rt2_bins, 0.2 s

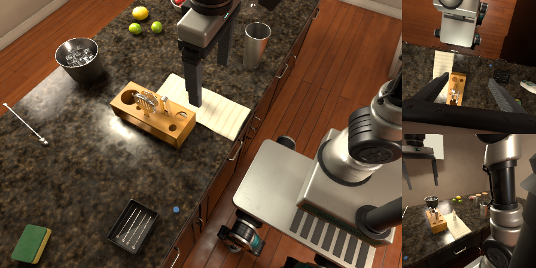R 390 177 1373, -1 -1 -100, -3 100 -1, 109. Camera 219 500 1782, 26 -43 -86, -86 -51 0

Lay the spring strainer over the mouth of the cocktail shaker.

0 144 132 108 124 135 153 96
